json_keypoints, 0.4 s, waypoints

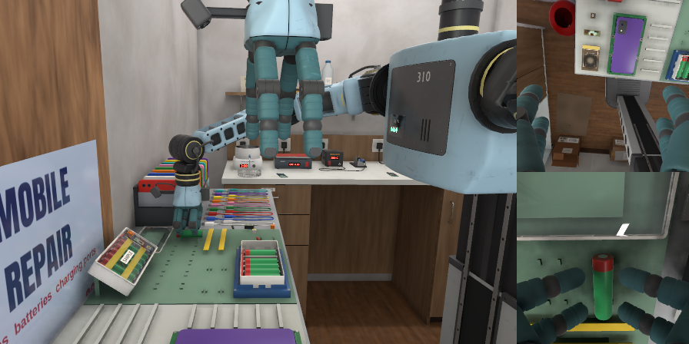R 530 -285 6, 0 0 -100, -9 -100 0, 27, tips 18 -22 109, 19 21 109, -19 21 109, -19 -21 109. L 402 250 314, 0 0 -100, 0 -100 0, 112, tips 19 66 131, 19 -66 131, -19 -66 131, -19 66 131. Base. Camera 467 617 351, -12 -97 -20, -99 12 1
{"right": {"points": [529.9, -284.7, 125.6, 531.8, -261.4, 5.6, 527.4, -307.8, 5.6], "thumb": [18.4, -21.7, 109.3], "index": [18.6, 21.0, 109.0], "middle": [-18.6, 21.2, 109.0], "ring": [-18.6, -21.4, 108.8]}, "left": {"points": [402.6, 249.7, 434.4, 402.4, 184.0, 314.3, 402.4, 315.7, 314.4], "thumb": [18.6, 66.1, 131.0], "index": [18.6, -66.1, 131.0], "middle": [-18.6, -66.1, 131.0], "ring": [-18.6, 66.1, 131.0]}, "base": [0.0, 0.0, 0.000]}

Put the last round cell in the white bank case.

{"right": {"points": [529.6, -285.1, 117.6, 531.8, -261.7, -2.4, 527.4, -308.4, -2.4], "thumb": [18.4, -21.5, 109.1], "index": [18.6, 21.3, 109.1], "middle": [-18.6, 21.1, 109.4], "ring": [-18.6, -21.4, 108.9]}, "left": {"points": [402.4, 249.8, 434.3, 402.3, 184.0, 314.3, 402.4, 315.7, 314.4]}}
